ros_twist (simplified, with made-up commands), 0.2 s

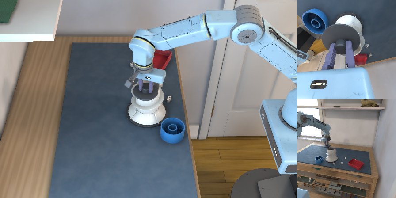R 679 -18 198, 0 0 -100, 94 -33 0, 25. Base. Camera 732 1052 1158, -5 -72 -69, -100 4 4

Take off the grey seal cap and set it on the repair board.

twist: {linear: {x: 0.047, y: 0.230, z: -0.021}, angular: {x: 0.00, y: 0.00, z: 0.00}}
gripper: {position: 0.000}
cmd_vel: {linear: {x: 0.000, y: 0.000}, angular: {z: 0.00}}
